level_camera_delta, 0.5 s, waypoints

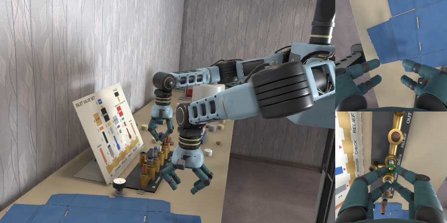R 1 419 1200, 0 100 0, 100 0 -6, 14, tips 19 -14 130, 19 16 131, -19 8 129, -19 -8 129. L 81 440 822, 1 100 1, -95 0 30, 37, tips 19 27 111, 19 -27 112, -19 -27 111, -19 27 111. Base. Camera 1348, 2 25 97, 100 -7 0

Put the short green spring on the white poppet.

R501509495501500501486t500506498i500490497m500497499r500502500 L505552352499462500501t500500500i500500500m500500500r500500500 B500500500
